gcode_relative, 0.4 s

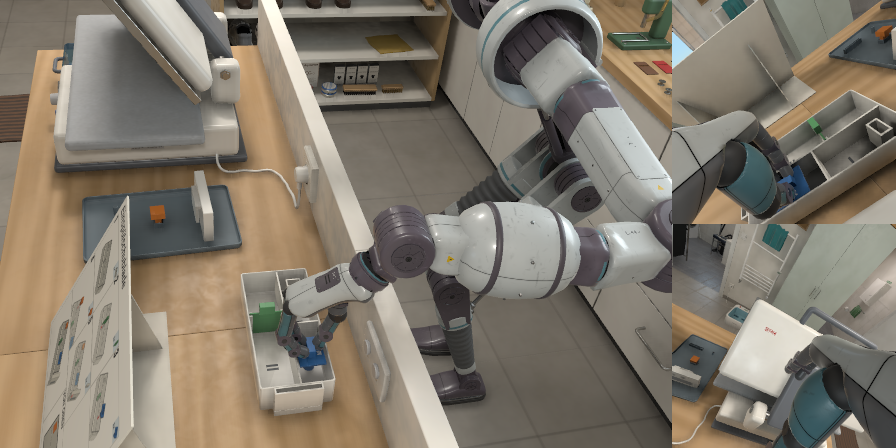R 599 28 476, 0 0 -100, 100 0 0, 119, tips 21 -14 152, 30 130 154, 6 130 155. L 540 697 68, 2 2 -100, -99 -11 -2, 6, tips 21 -44 152, 29 -70 154, 6 -70 154. Base. Camera 638 1474 956, -12 -77 -63, -99 8 9

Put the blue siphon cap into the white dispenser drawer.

T2 G91 G1 X0.9 Y-0.2 Z8.3 A0.0 B0.0 C0.0 S7.3
T2 M100 (thumb) -3.0 27.8 10.9
T2 M100 (index) 0.0 -18.6 7.1
T2 M100 (middle) -0.8 -9.9 3.9
